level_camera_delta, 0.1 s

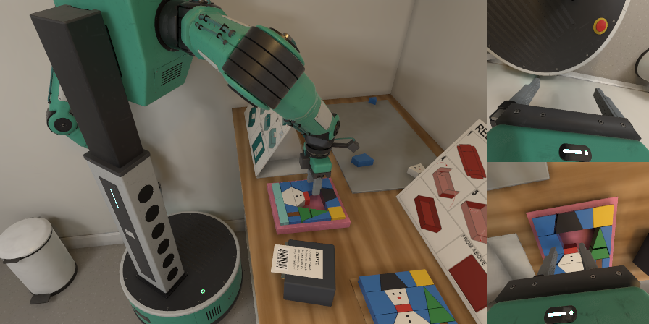R 173 662 689, -1 100 -1, 11 -1 -99, 44. L -520 1126 1123, 0 100 -1, -99 0 -11, 110. Base. Camera 1593, -3 63 77, 100 5 0

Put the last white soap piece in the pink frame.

R549501516500496500500 L500500500500500500500 B500500500
